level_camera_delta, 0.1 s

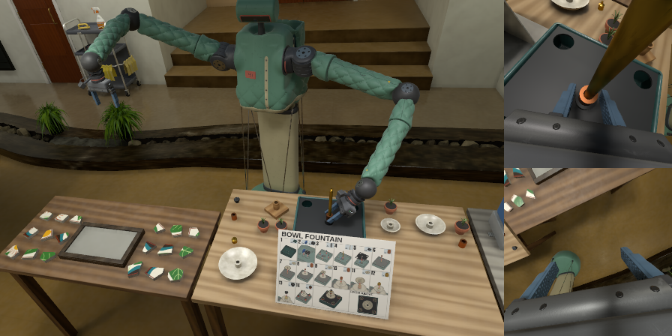R -772 721 1510, 0 100 0, -93 0 37, 110. L 245 1146 1077, -71 71 -3, -5 0 100, 42. Base. Camera 1263, -6 62 79, 100 9 0

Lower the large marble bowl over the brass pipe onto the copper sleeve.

R500500500500500500500 L504496500500500500500 B500500500
